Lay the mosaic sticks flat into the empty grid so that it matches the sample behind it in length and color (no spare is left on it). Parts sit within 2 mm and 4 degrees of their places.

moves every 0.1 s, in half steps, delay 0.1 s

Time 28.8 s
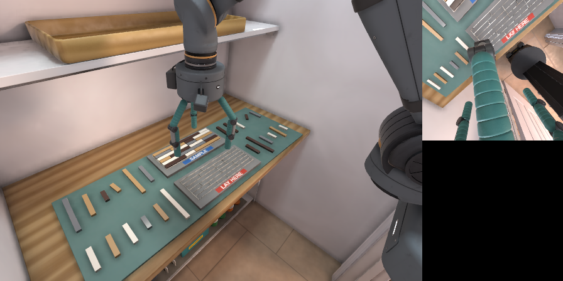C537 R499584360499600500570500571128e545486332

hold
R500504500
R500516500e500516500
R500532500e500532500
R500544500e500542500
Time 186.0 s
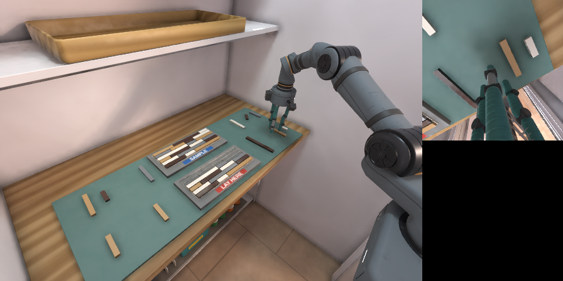C537 R586637463501600501561499579038e595545406

R549510541501528499500
R532512527503518500500
R513508515503508500500
hold
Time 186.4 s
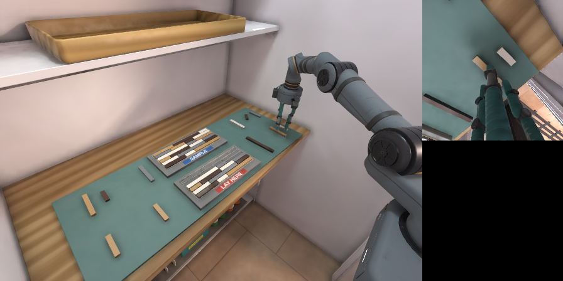C537 R595639470502600502575498566038e601557411

R499500501501500499500
hold
hold
R503518503
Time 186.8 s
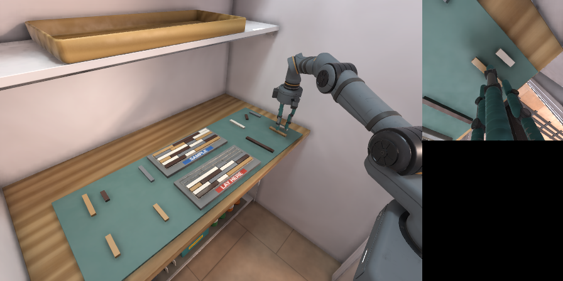C537 R595639471502600502575497566038e601558411

R506534503
R504532501
R501518501500500500481
R499508499
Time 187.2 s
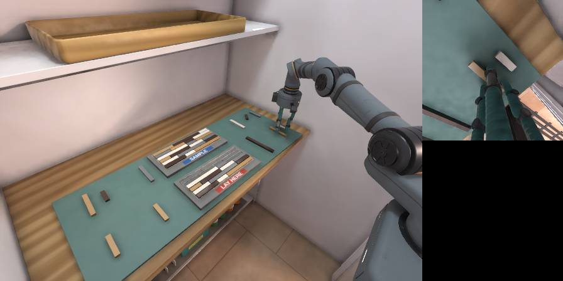C537 R596645471502600502575497566038e602561412

R497500500
hold
hold
R500500500
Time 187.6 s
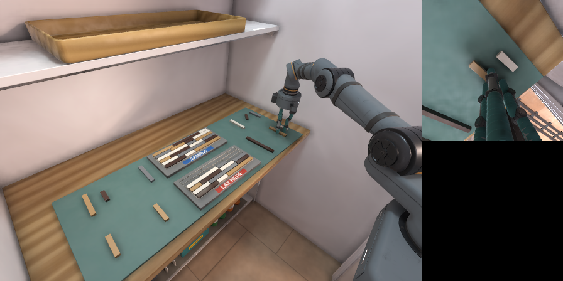C537 R596645471502600502575497566024e602562412

R500500500500500500494
R500498500
R500490500
R497480497500498500500
R488466489500492500500
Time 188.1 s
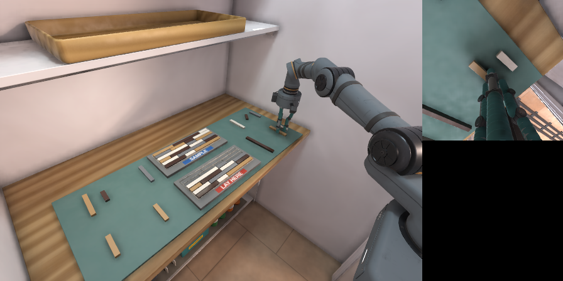C537 R596644471502600502575497566024e602561412

R478456482499484501500
R464462471497472500500
R452478460496464502500
R448490456496462502500
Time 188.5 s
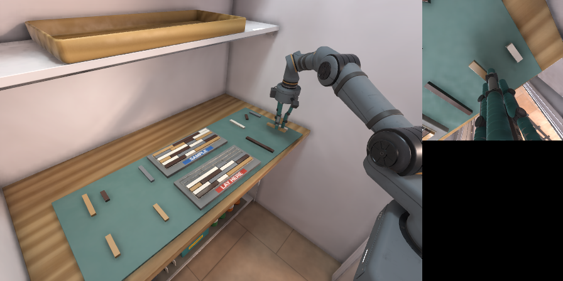C537 R590636466501600502563498577024e599551409

R449494458496462502500
R449496458496462502500
R449496458496462502500
R448498459494462500500
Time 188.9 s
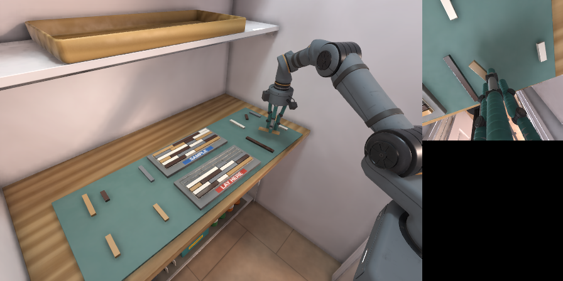C537 R578635457500600499538501593024e593542404

R448498459494462500500
R448500459494464500500
R449500458494462500500
R448500456494462500500
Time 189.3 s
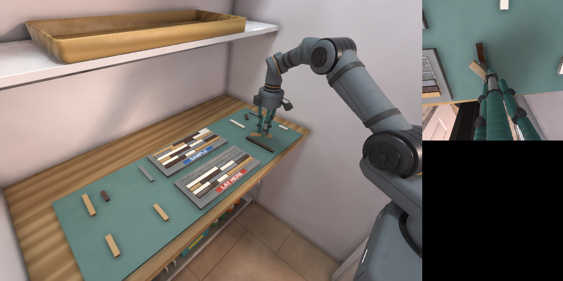C537 R567635448501600496510504599024e586539401

R449498458497462500500
R451500459497462500500
R451500459496464499500
R448500459496464499500
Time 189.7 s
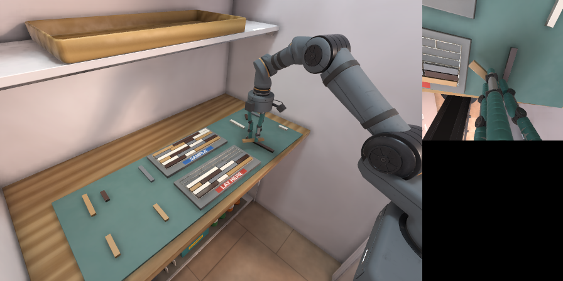C537 R555635438503600494480506598024e578536396

R448502459496462499500
R449502458496462499500
R451502459497462497500
R451504459497462497500
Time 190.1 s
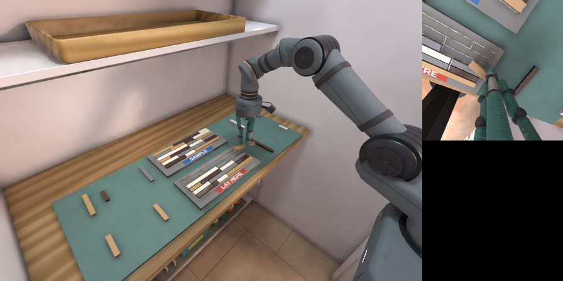C537 R544635429506600493453510588024e570536391

R449506460497464497500
R462510470499472499500
R475512479499480499500
R490508490
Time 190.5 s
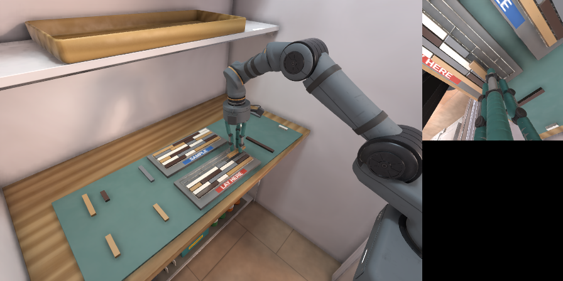C537 R535637421510599493433512573024e561538386

hold
R500500500
hold
R500502500
R500508500
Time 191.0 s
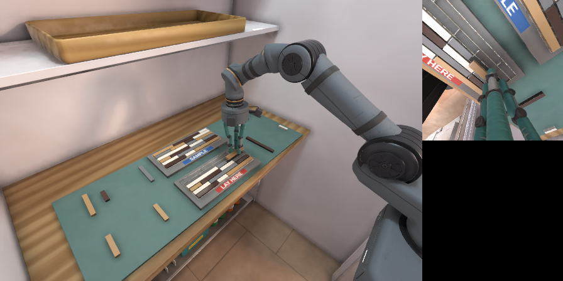C537 R534638421511599493432512572024e560539386

R501516501501498501500
R503518500
R501514496500500500500
R497506494
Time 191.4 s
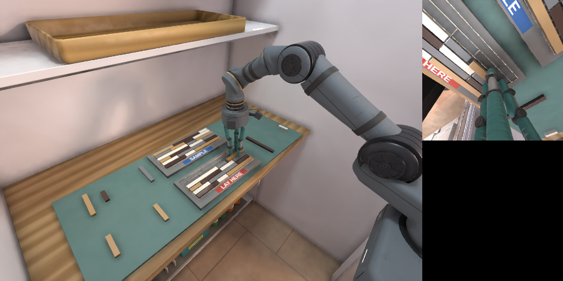C537 R534641421510599494431512571024e560539386

R491502495
R493502496497500503500
R497502500496500504500
R497502503
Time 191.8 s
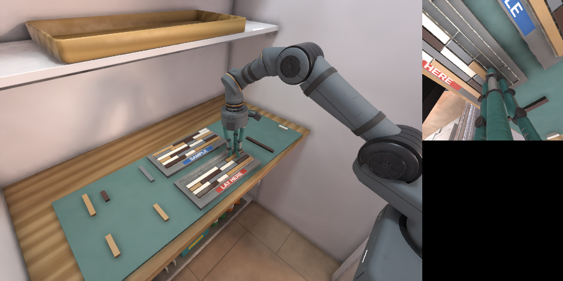C537 R533642420509599492431512571024e559540386

R495502506500500503500
R497502503507500507500
R501502501513500512500
R501500501
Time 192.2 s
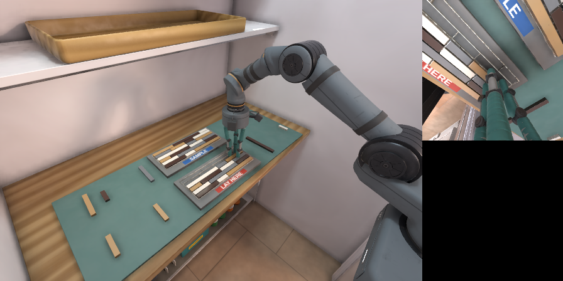C537 R533642420506600495431507572024e561539387

hold
R499502501500500500500
hold
hold
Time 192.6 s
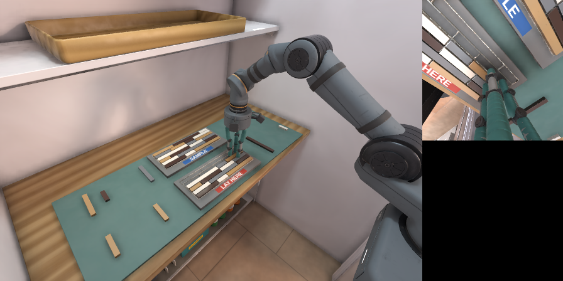C537 R533642420503600497431504572024e563536385

R500502503500500500511
hold
hold
hold
